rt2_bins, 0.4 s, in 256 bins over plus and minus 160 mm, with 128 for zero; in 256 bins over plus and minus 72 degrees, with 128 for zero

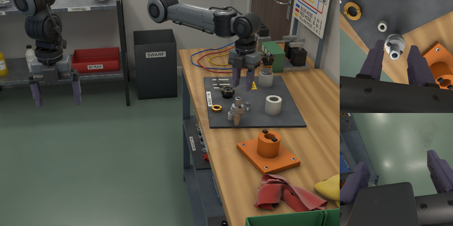R 531 -64 253, 0 0 -100, 0 -100 0, 94. L 334 506 157, 0 0 -100, 70 71 0, 39. Base. Camera 1476 160 764, -85 7 -52, 10 99 -3

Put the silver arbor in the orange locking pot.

0 128 128 128 128 128 128 0 142 117 111 128 128 128 150 128 128 128
